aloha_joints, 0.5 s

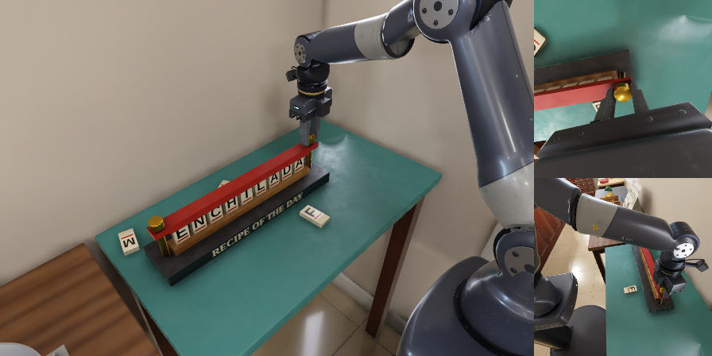R joints 10 45 66 0 69 165, 592 -94 132, 0 0 -100, 9 -100 0, 29. Torso joints 519. Camera 83 506 626, 59 -52 -62, -68 -73 -3
[0.174, 0.783, 1.152, -0.003, 1.204, 2.882, 0.26, 0.519]

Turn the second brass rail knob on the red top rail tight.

[0.174, 0.782, 1.153, -0.003, 1.203, 2.889, 0.40, 0.519]
